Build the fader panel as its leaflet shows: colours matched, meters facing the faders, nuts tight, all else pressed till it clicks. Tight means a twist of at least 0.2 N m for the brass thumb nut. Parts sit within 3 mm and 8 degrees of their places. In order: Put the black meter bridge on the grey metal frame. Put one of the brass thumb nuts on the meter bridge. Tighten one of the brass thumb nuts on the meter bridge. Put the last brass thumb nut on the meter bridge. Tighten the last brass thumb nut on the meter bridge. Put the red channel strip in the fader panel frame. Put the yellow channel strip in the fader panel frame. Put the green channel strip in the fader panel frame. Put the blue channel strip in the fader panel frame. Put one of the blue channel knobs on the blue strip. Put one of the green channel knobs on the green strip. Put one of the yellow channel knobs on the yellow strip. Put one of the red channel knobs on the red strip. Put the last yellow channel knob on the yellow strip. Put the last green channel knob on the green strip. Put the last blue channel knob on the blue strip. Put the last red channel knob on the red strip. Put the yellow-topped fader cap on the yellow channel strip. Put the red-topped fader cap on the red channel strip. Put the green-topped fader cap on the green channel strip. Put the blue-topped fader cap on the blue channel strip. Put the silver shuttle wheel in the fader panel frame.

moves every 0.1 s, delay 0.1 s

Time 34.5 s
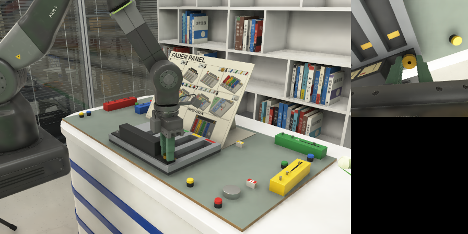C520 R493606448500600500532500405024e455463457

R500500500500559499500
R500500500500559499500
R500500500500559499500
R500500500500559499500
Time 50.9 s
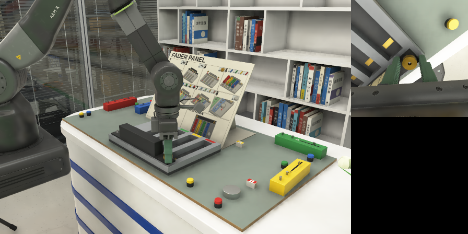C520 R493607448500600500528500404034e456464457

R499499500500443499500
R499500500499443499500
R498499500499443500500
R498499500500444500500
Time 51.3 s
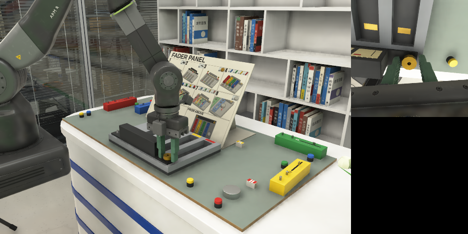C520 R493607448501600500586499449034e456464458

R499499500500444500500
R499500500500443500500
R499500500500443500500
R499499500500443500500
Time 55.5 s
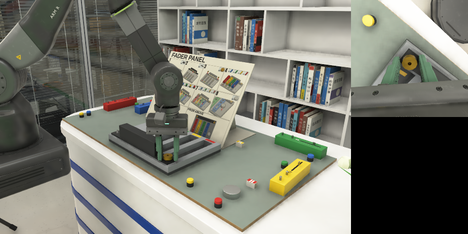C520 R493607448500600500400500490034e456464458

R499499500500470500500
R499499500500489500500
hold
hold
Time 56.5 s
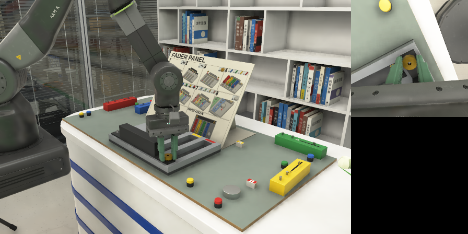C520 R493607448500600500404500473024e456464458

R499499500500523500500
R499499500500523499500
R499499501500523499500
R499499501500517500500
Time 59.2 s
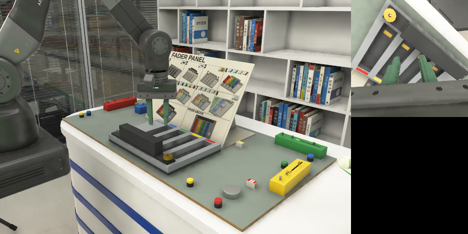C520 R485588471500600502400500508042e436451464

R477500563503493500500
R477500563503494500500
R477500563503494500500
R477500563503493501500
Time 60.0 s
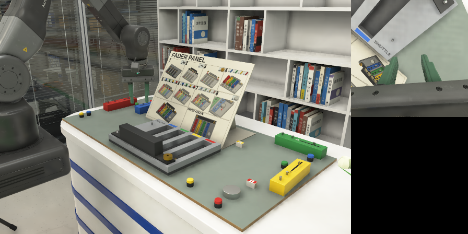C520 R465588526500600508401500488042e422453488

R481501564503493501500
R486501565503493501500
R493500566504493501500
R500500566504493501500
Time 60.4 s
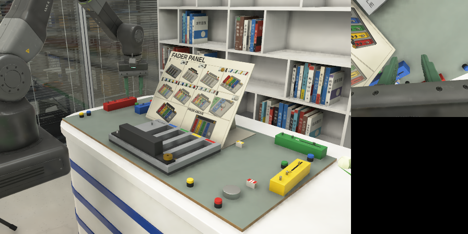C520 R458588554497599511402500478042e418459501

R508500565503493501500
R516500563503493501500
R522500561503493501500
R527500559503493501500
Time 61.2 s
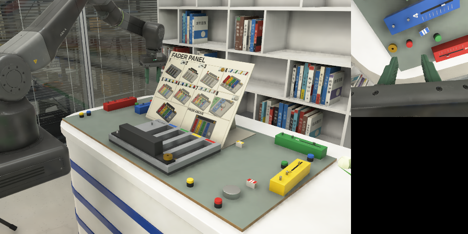C520 R475590607492598517409500459042e427491528

R515533524502497500500
R509537513
R505533505
R502525501
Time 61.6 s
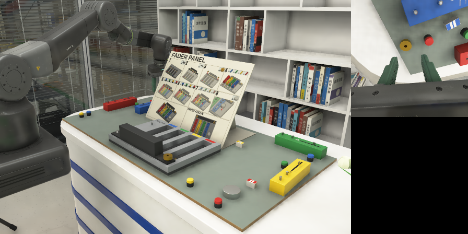C520 R480604617491598518411499455042e432512536

R501514499
R500505499
R500501499
hold
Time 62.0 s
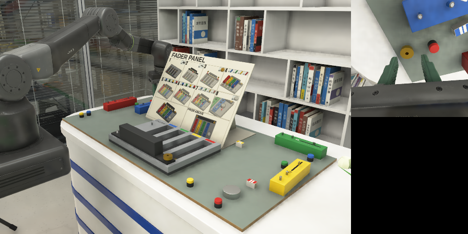C520 R480610617491598518411500455042e433518537

hold
hold
R500499498
R501499497
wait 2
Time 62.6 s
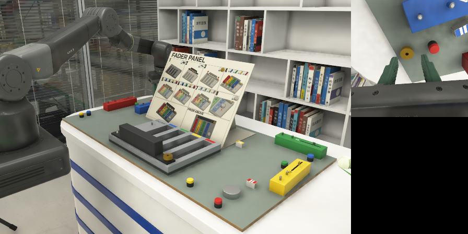C520 R480610617491598518411500455042e433518537

hold
R502503498
R504508497
R503511498
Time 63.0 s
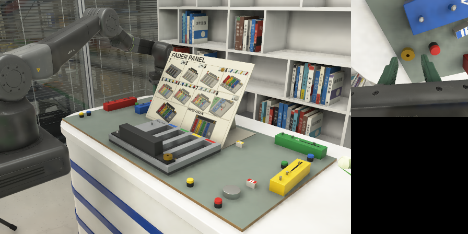C520 R481611616491598518411500455042e434518537

R501510499
hold
R500501498500500500460
R499499499500500500460
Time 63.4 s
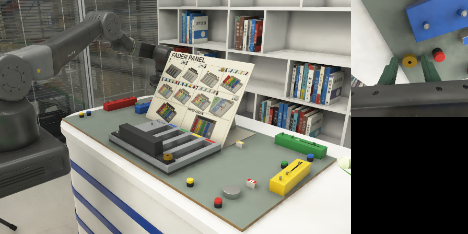C520 R482615616491598518411500455042e434521538

R499499499500500500460
hold
hold
hold
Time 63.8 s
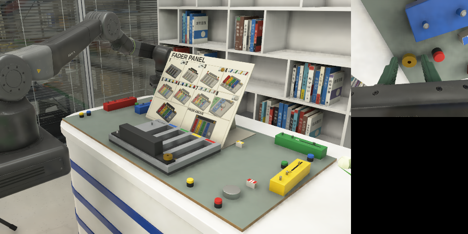C520 R482615616491598518411500455042e434521538

R500499498501500500461
hold
R500498499
R500491499
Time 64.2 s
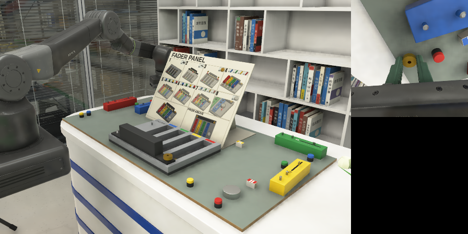C520 R482615616491598519411500455024e434520538

R499481498500499500500
R496467494500495500500
R490460487500488500500
R478467471500474500500
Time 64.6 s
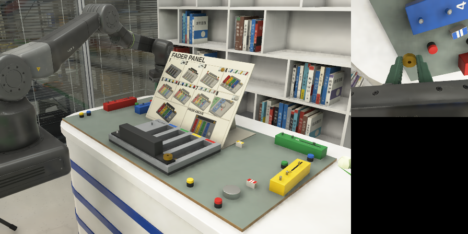C520 R481605615490598518413500450024e434515536

R467481457500460500500
R462492449499453501500
R461497445499451501500
R464499443499450500500
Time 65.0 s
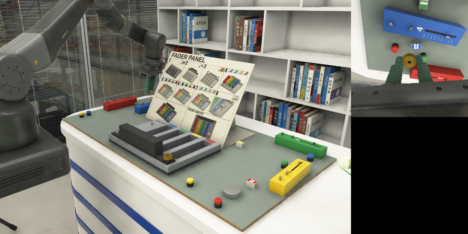C520 R464598593481598508464501407024e428490527

R468498442499449500500
R474498440499449500500
R480497438499449500500
R486497436499449500500
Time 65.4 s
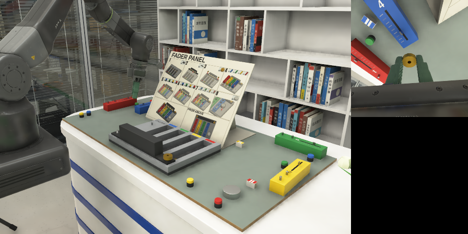C520 R454598571481598495530501405024e423479521

R492497434499450500500
R496497433499450500500
R497497433499449500500
R498497434499449500500
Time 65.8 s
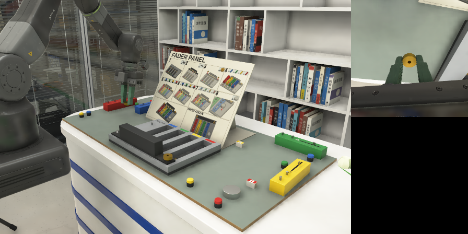C520 R451597543490598483587500451024e419468512

R498497434499450500500
R498497435500450499500
R498498436500450499500
R498502442499454500500
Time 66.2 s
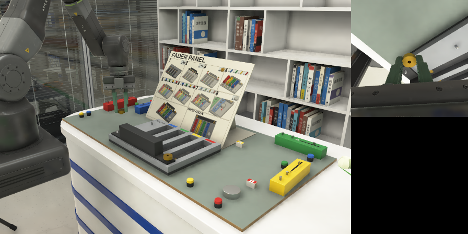C520 R450596515505598481597500525024e415457500

R498507451499461500500
R499513471500477500500
R499516489500492500500
R499511498500498500500
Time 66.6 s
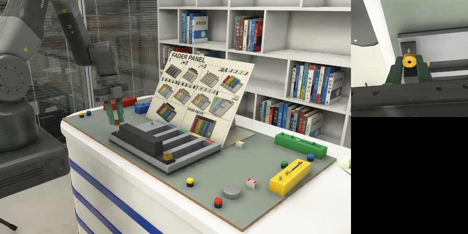C520 R449600498513598484575500566024e416454494

R499504500
hold
hold
hold
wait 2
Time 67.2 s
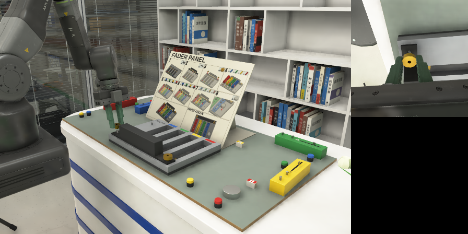C520 R449602498513598484575500566024e418456497

R500500500
hold
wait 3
R499501499500500499500
R499503499
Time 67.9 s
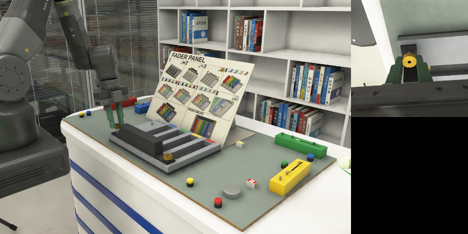C520 R449602498513598484575500566024e418457497

R500505500
R500505499
R500505499
R500505499
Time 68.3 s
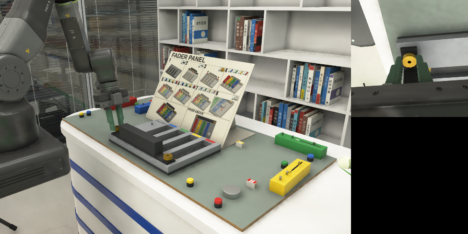C520 R449604498514598484575500566024e420458499

R500504500
R500499499
hold
hold
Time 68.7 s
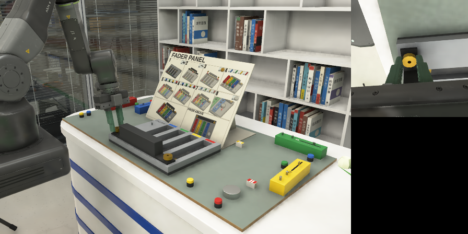C520 R449605498514598484575500566024e421459500

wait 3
R500500500500500500515
R500500500500500500510
hold
hold
R499499499
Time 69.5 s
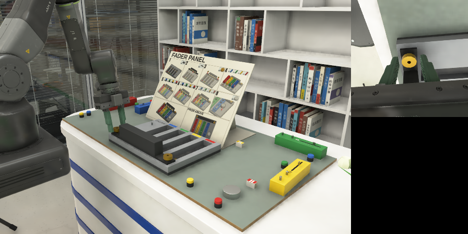C520 R449605498514598484575500566035e421459500

hold
hold
R500500500502489502500
R500500500504476505500
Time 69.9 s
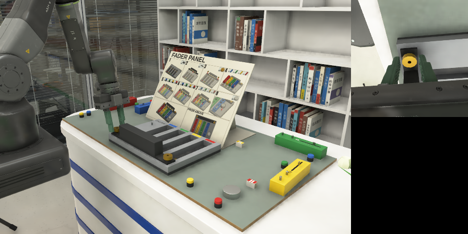C520 R449605498514598484575500566034e420459500

R500500499505469507500
R499500499504470507500
R499500500503473507500
R499500501502474507500
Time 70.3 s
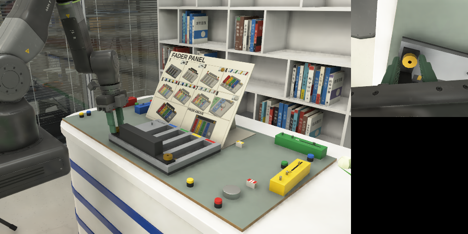C520 R449605498508600496538501592034e423458496

R499500500502474506500
R499500499502480505466
R499500500501490503500
hold
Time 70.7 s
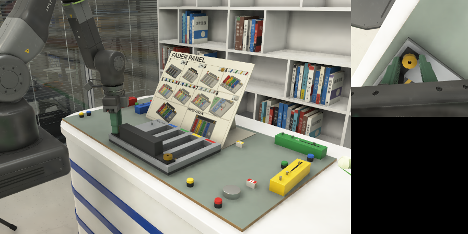C520 R449605499501600500509500600034e425457494

hold
hold
hold
R500500499500512500500
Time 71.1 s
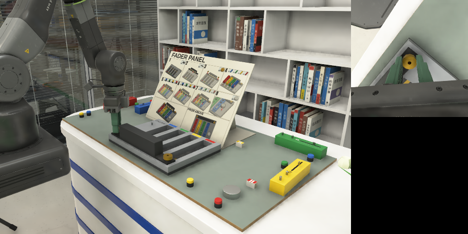C520 R449606499500600500507500600024e425458494

R500501499500534500500
R500501499499550500500
R500502499499555500500
R500502499500555500500
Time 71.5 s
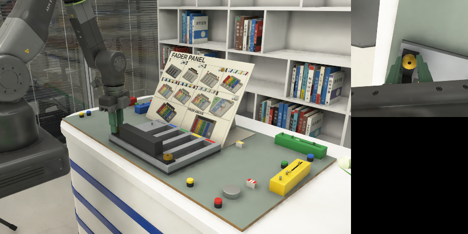C520 R449606499500600500557500582024e425458494

R500502499500555500500
R500502499500556500500
R500502499500556500500
R500502499500555500500
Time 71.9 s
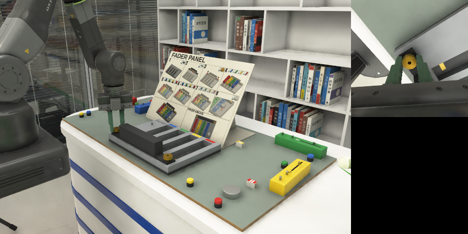C520 R449606499500600500599500513024e425458494

R500502499500555500500
R500502499500556500500
R500502499500556500500
R500502499500555500500
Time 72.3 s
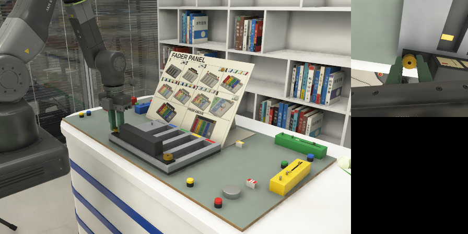C520 R449606499500600500577500436024e425458494

R500502499500555500500
R500502499500556500500
R500502499500556500500
R500502499500556500500
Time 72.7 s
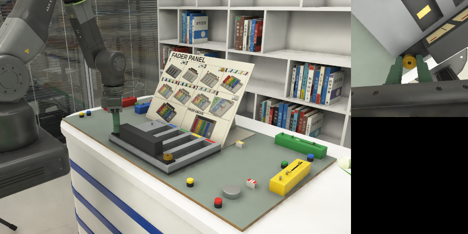C520 R449606499500600500505500400024e425458494

R500502499500555500500
R500502499500555500500
R500502499500556500500
R500502499500556500500
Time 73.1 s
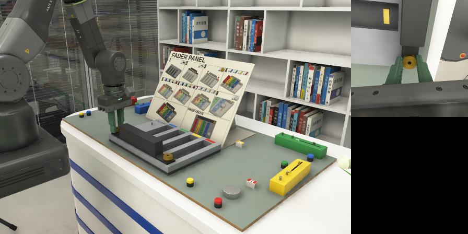C520 R449606499500600500423500437024e425458494

R500502499500555500500
R500502499500555500500
R500502499500556500500
R500502499500544500515
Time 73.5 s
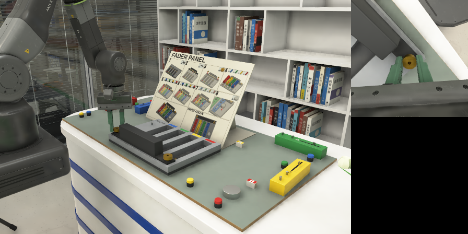C520 R449606499500600500400500504024e425458494

R500502499500521500510
hold
hold
hold
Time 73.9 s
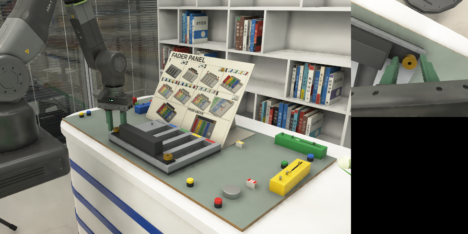C520 R449606499500600500405500532039e426458495

hold
hold
hold
R500499500500488499500
R500499500500465499500
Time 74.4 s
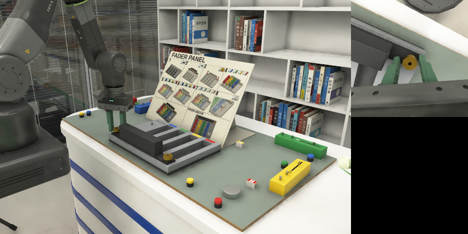C520 R449606499500600500405500530034e426458495

R499499499500450500500
R499500499500445500500
R500500499500444500500
R500499499500444500500
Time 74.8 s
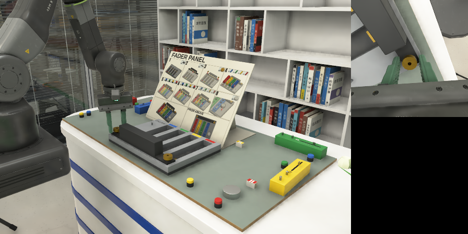C520 R449606499501600500409500458034e425458495

R500499500500444500500
R499499500500444500500
R499500499499444500500
R500500499499444500500
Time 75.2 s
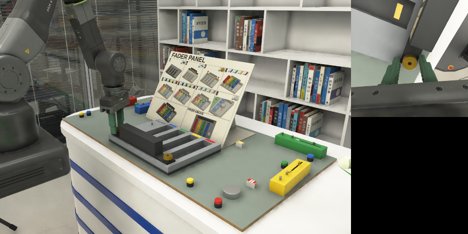C520 R449606499500600500471500404034e425458495

R500499499500444501500
R500499500500444501500
R499499500500444500500
R499500499500444500500
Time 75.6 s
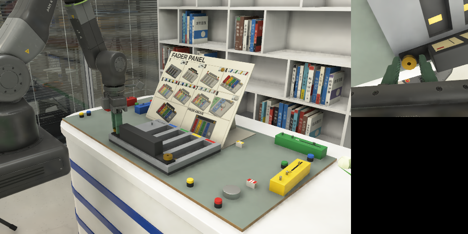C520 R449606499500600500553500415034e425458495

R500499499500444500500
R500499499500444500500
R499499500500444500500
R499500500500444500500
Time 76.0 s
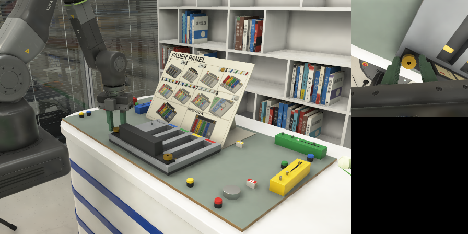C520 R449606499500600500599500483034e425458495

R500500499500444500500
R500499499500444500500
R500499499500444500500
R499499499500444500500
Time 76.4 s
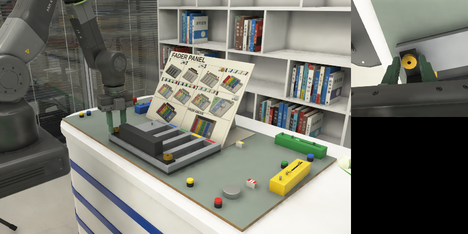C520 R449606499500600500571500570034e425458494

R499499499500444500500
R500499500500444500500
R500500500500444500500
R499500499500444500500
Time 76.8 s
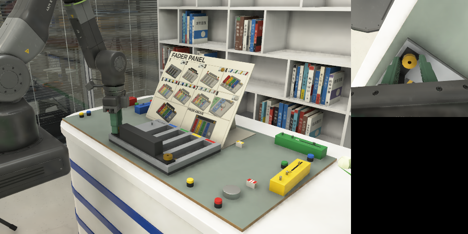C520 R449606499500600499505501600034e425458494

R499499499500456500466
R500499500500479500500
hold
hold
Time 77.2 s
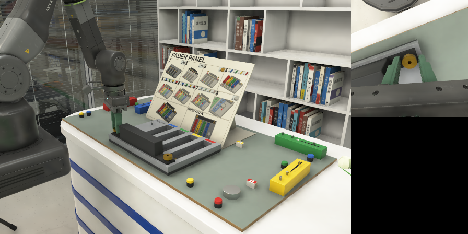C520 R449606499500600499456501590025e425458494

R500500499501500500500
hold
hold
hold
R499500499500525500500
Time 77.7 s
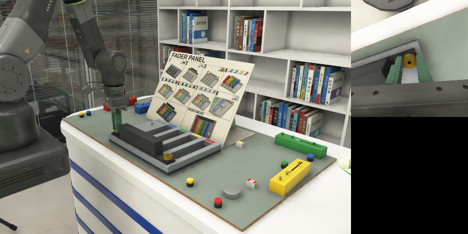C520 R449606499500600500456500590024e425458494

R499500499500550500500
R499500499500559500500
R500500499500559500500
R500500499500559500500
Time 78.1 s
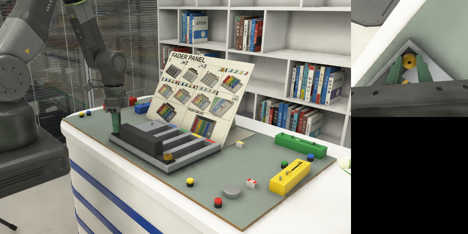C520 R449606499500600500513500599024e425458494

R500500499500560500500
R500500499500560500500
R500500500500559500500
R500500500500559499500
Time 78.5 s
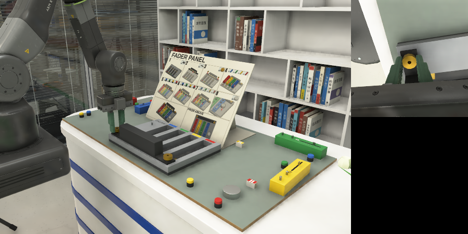C520 R449606499500600500586500551024e425458494

R500500500500560499500
R500500500500560500500
R500500500500559500500
R500500500500559499500
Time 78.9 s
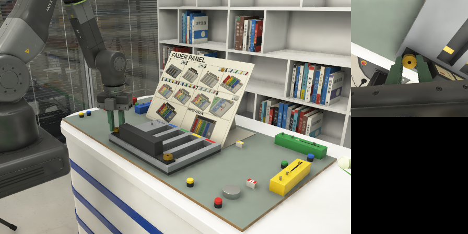C520 R449606499500600500594500465024e425458494

R500500500500559499500
R501500499500559500500
R501500499500560499500
R501500499500560499500
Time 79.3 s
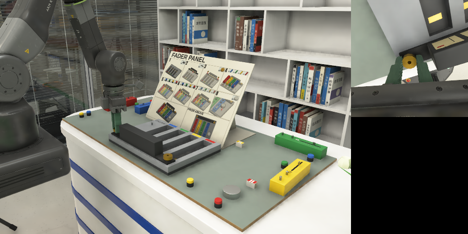C520 R448606499499600500532500405024e425458494

R501500499500559499500
R501500499500559499500
R501500499500559500500
R500500499500559500500
